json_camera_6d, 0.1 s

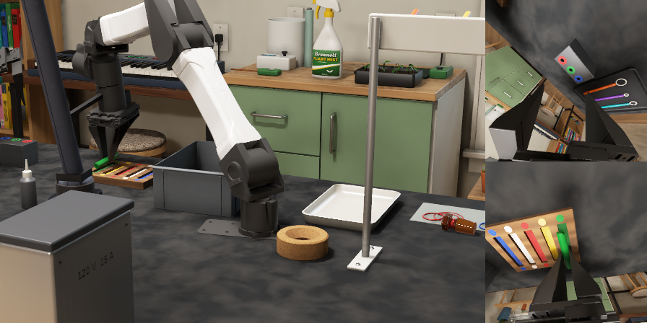R -278 -12 1662, 7 91 41, -91 -11 41, 12. L -502 -118 1711, 22 75 62, -95 32 -6, 75. Camera 480, 0 -96 -27
{"right": {"position": [-0.278, -0.012, 1.662], "rotation": [-0.416, 0.401, -0.816, -0.907, -0.110, 0.407], "gripper": 0.012}, "left": {"position": [-0.502, -0.118, 1.711], "rotation": [0.244, 0.573, -0.783, -0.945, 0.321, -0.061], "gripper": 0.075}}

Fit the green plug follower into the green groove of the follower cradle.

{"right": {"position": [-0.280, -0.004, 1.662], "rotation": [-0.415, 0.399, -0.818, -0.907, -0.111, 0.406], "gripper": 0.009}, "left": {"position": [-0.502, -0.118, 1.711], "rotation": [0.244, 0.573, -0.783, -0.945, 0.321, -0.061], "gripper": 0.075}}
